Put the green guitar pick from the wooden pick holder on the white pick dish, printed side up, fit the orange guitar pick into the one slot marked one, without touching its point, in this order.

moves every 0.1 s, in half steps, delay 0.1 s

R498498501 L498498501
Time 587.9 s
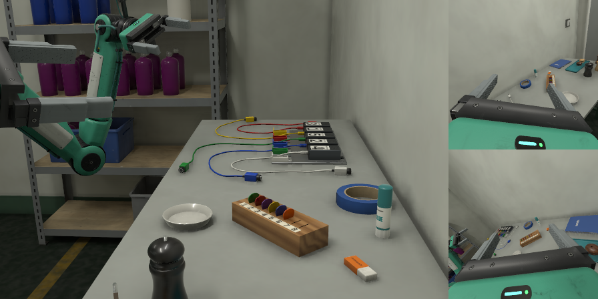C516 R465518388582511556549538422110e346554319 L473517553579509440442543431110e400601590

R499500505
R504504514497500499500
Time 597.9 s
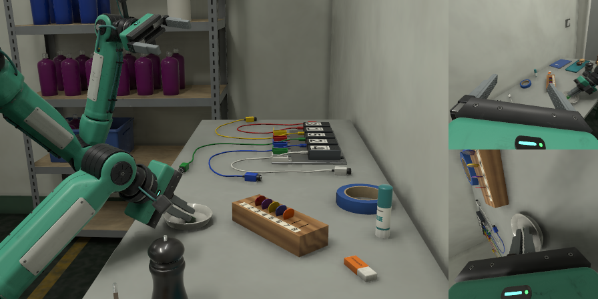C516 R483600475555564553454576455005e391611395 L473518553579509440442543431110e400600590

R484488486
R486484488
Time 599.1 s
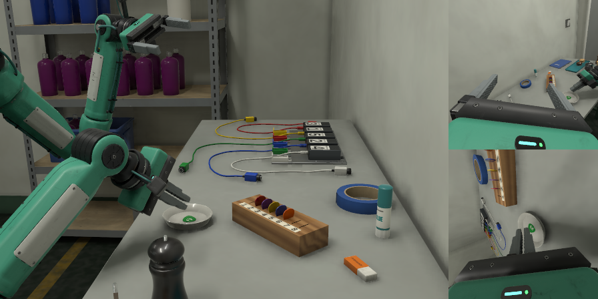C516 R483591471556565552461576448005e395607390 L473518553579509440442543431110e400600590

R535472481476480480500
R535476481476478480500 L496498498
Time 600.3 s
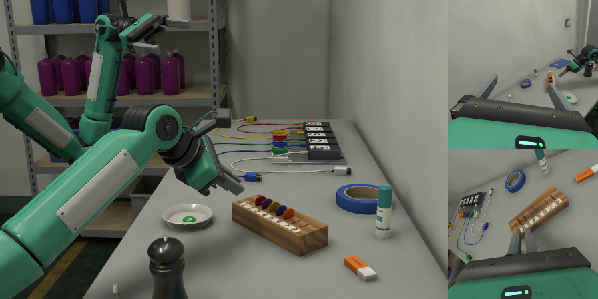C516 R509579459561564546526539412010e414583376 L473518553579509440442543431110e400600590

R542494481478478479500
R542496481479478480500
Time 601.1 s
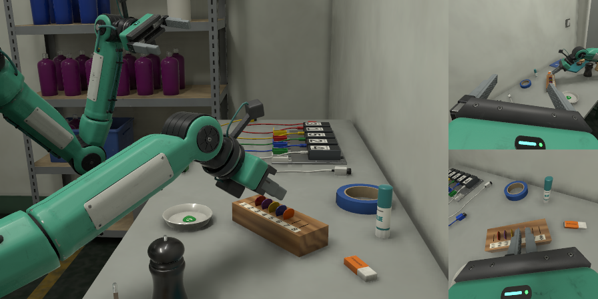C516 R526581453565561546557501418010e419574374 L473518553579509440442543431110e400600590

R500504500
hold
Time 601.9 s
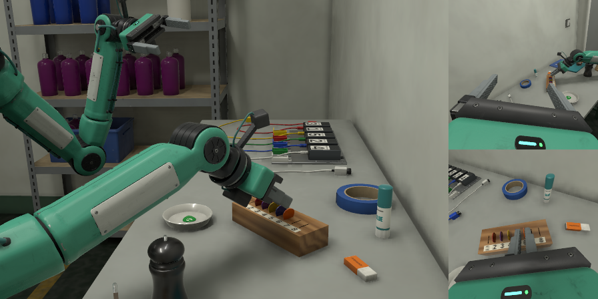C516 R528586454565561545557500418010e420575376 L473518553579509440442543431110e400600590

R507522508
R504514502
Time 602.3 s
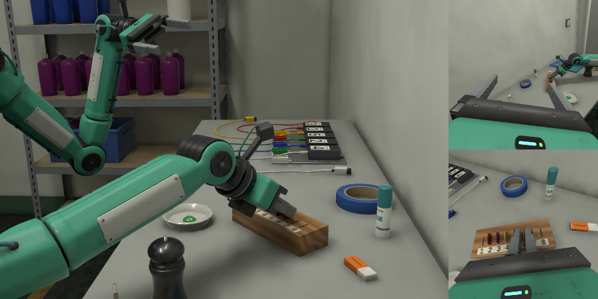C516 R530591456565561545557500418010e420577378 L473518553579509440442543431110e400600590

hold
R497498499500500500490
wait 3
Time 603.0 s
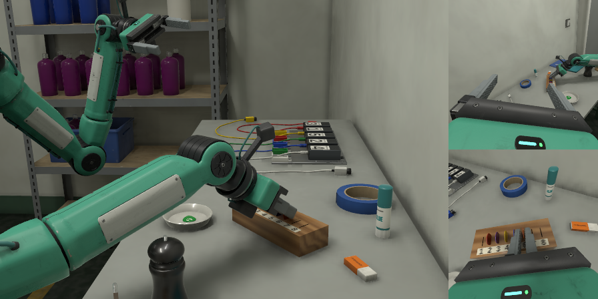C516 R530590456565561545557500418008e420577378 L473518553579509440442543431110e400600590

hold
hold
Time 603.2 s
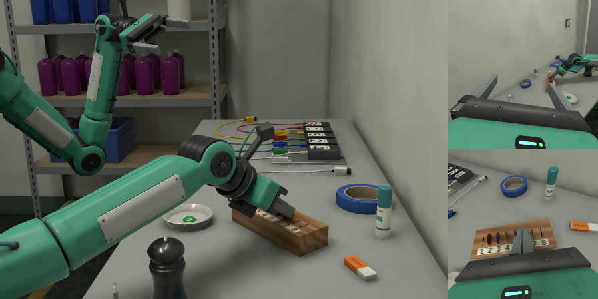C516 R530590456565561545557500418000e420577378 L473518553579509440442543431110e400600590

hold
hold
R499492498
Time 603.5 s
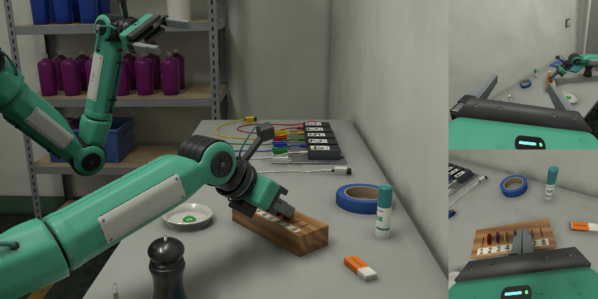C516 R530590456565561545557500418000e420577378 L473518553579509440442543431110e400600590

R499484498
R498472497
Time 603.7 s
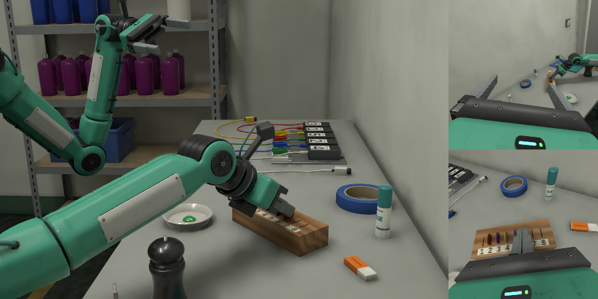C516 R530590456565561545557500418000e420576378 L473518553579509440442543431110e400600590

R496464498
R491456505
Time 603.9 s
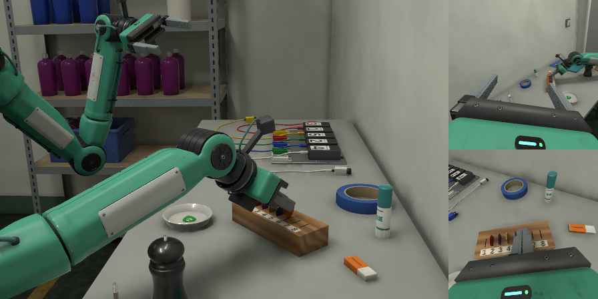C516 R530587456565561545557500418000e420575378 L473518553579509440442543431110e400600590

R484454517
R477458531
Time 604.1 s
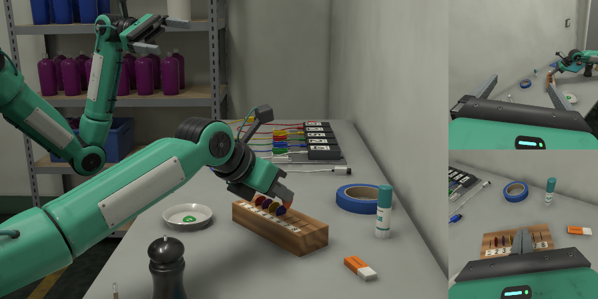C516 R529582457565561545557500418000e421574378 L473518553579509440442543431110e400600590

R468470543
R462484549
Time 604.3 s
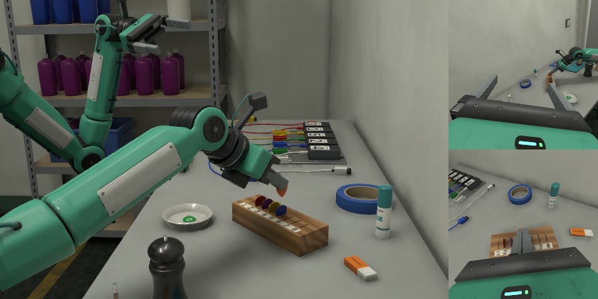C516 R527578461565561545557500418000e422573379 L473518553579509440442543431110e400600590

R460494550
R462508549
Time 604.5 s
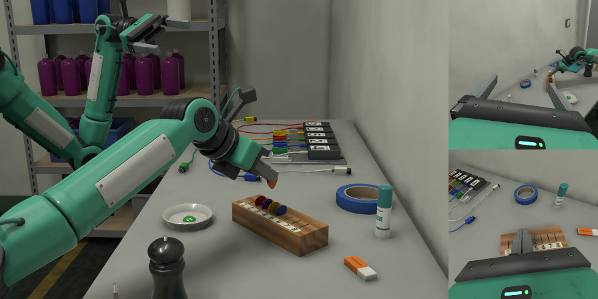C516 R523577466565561545557500418000e423573380 L473518553579509440442543431110e400600590

R466518544
R475524532
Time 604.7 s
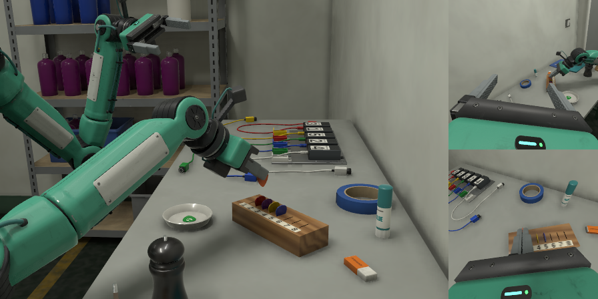C516 R519578472565561545557500418000e423575382 L473518553579509440442543431110e400600590

R482526520
R488524512
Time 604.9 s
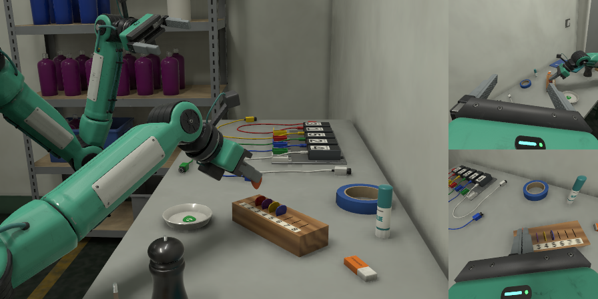C516 R517581475565561545557500418000e422577384 L473518553579509440442543431110e400600590

R493518504
R497514499
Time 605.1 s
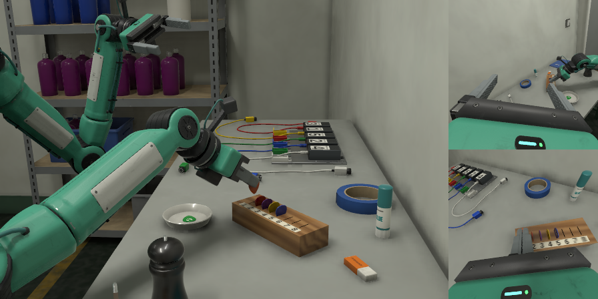C516 R516584476565561545557500418000e421578385 L473518553579509440442543431110e400600590

R499510498
R499504498
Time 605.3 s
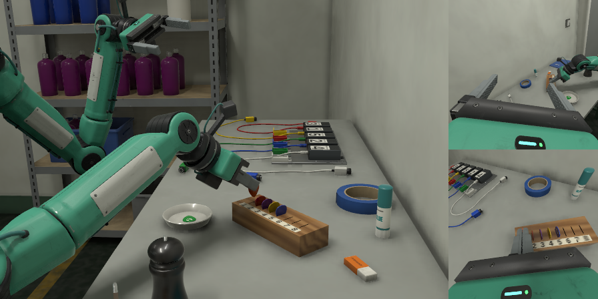C516 R516585476565561545557500418000e421579385 L473518553579509440442543431110e400600590

R497500499
R496500498
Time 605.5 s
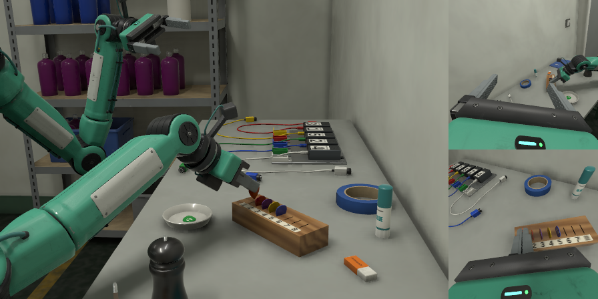C516 R516586476565561545557500418000e421580385 L473518553579509440442543431110e400600590

hold
R499498498
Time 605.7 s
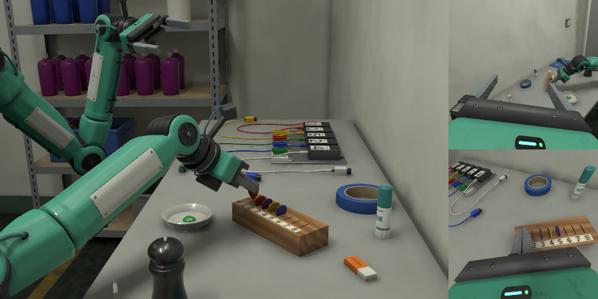C516 R516586476565561545557500418000e421580385 L473518553579509440442543431110e400600590

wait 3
R497498499
R497500499
R497502499
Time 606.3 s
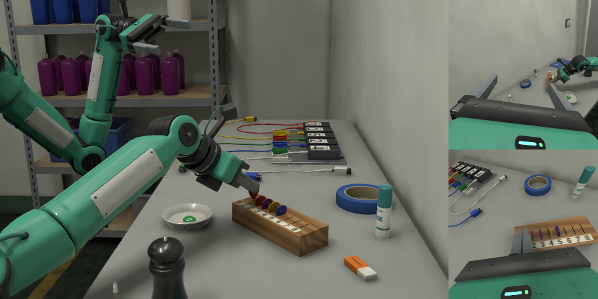C516 R516586476565561545557500418000e421580385 L473518553579509440442543431110e400600590

R497504499
R497504499
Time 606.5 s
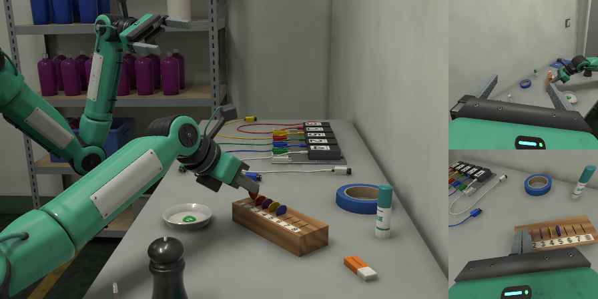C516 R516587476565561545557500418000e420580385 L473518553579509440442543431110e400600590

R497506499
R499508498
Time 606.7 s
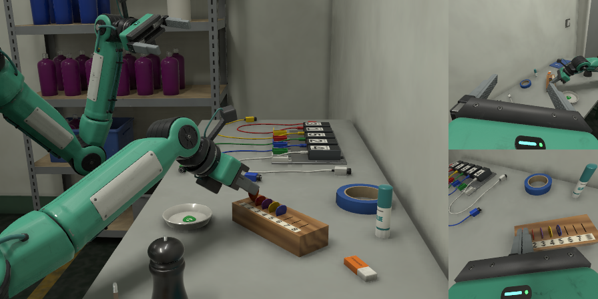C516 R516587476565561545557500418000e420580385 L473518553579509440442543431110e400600590

R499510498
R496508498
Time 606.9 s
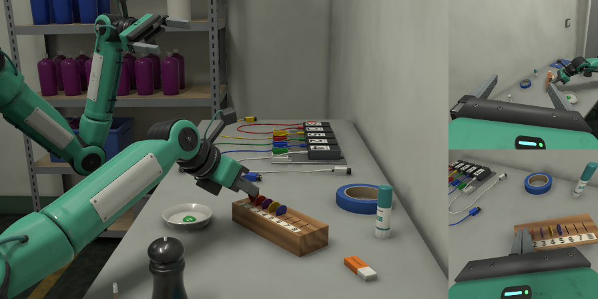C516 R516589476565561545557500418000e420581385 L473518553579509440442543431110e400600590

R496508498
hold
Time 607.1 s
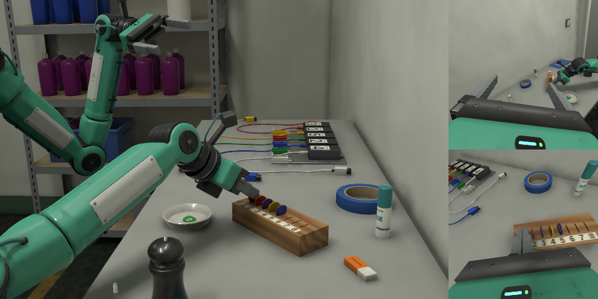C516 R516590476565561545557500418000e420581385 L473518553579509440442543431110e400600590

hold
hold
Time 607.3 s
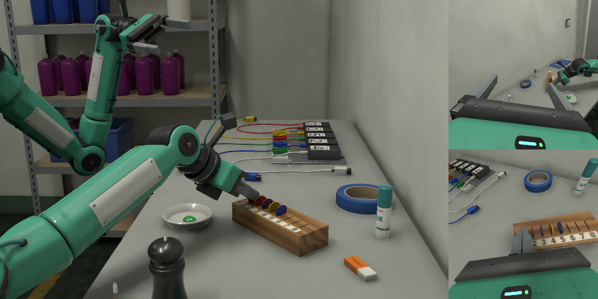C516 R516591476565561545557500418000e419582385 L473518553579509440442543431110e400600590

R497498499500500500510
hold
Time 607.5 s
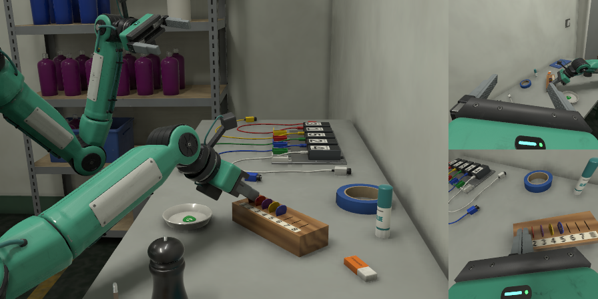C516 R516591476565561545557500418000e419582385 L473518553579509440442543431110e400600590

hold
hold
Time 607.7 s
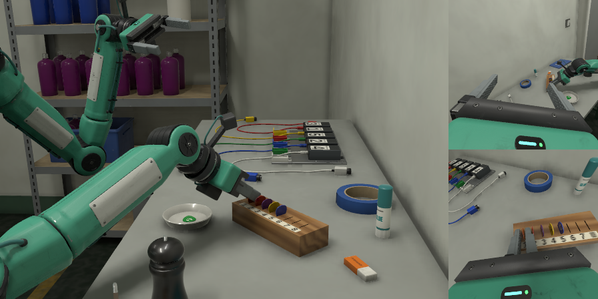C516 R516591476565561545557500418011e419582385 L473518553579509440442543431110e400600590

R498494497
R494486494
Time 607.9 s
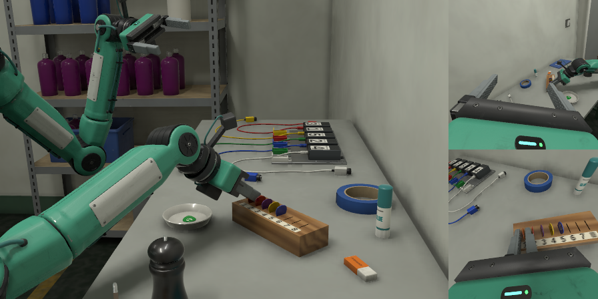C516 R516591476565561545557500418011e419582385 L473518553579509440442543431110e400600590

R489476493
R484464489
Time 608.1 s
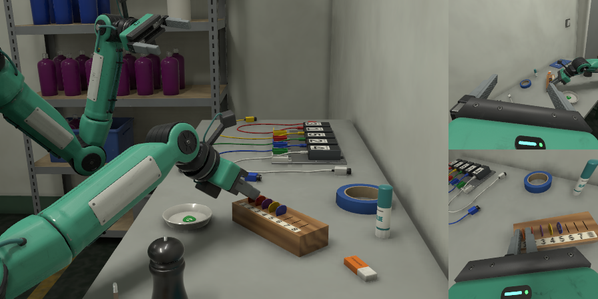C516 R515589476565561545557500418011e419581385 L473518553579509440442543431110e400600590

R478448483502500499540
R472432477500500500540
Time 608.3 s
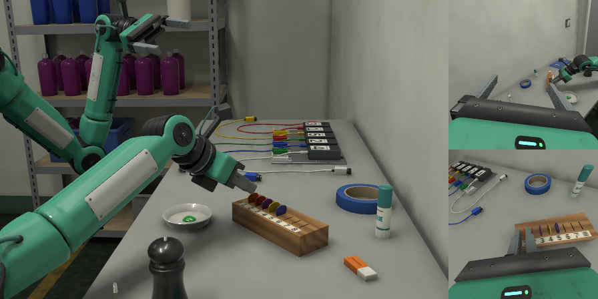C516 R513585475565561545557500418014e420580383 L473518553579509440442543431110e400600590

R469424477500500500535
R469424479
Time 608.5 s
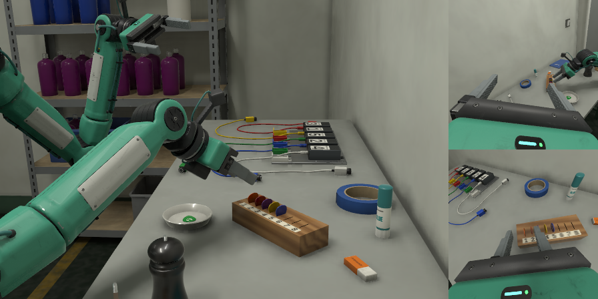C516 R510577472565561545557500418057e420578381 L473518553579509440442543431110e400600590

R474436481
R479452485
